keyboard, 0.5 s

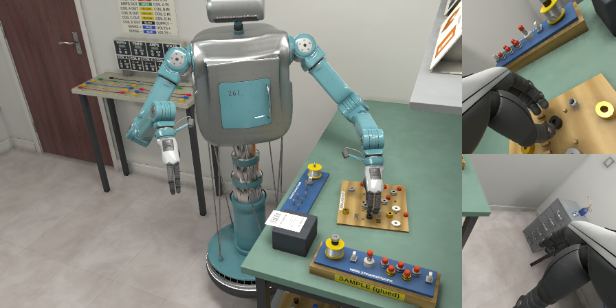R -231 757 1185, 0 100 0, 12 0 -99, 96, tips 15 -12 123, 21 106 124, 4 106 125. L 396 905 1180, 0 100 0, 3 0 100, 24, tips 15 -28 124, 24 -66 125, 7 -67 125. Base. Camera 1778, -4 49 87, 100 7 0

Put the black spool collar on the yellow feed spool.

L> f16 s1
